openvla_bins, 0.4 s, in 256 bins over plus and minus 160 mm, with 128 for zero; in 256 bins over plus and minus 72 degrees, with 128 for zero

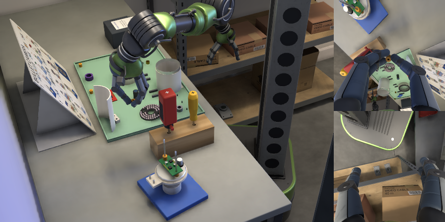R 269 -247 2253, -3 86 51, -95 13 -27, 126, tips 0 -75 146, 12 74 147, -12 74 147. L -98 -32 1332, 9 78 62, -97 -7 23, 4, tips 0 11 146, 12 -8 146, -12 -12 147. Base. Camera 1902, -4 -77 -63

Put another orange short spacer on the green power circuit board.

128 128 128 128 128 128 255 128 128 128 128 128 128 128 128 128 170 167 81 127 110 113 0 128 128 128 128 128 128 128 128 128 128 128 128
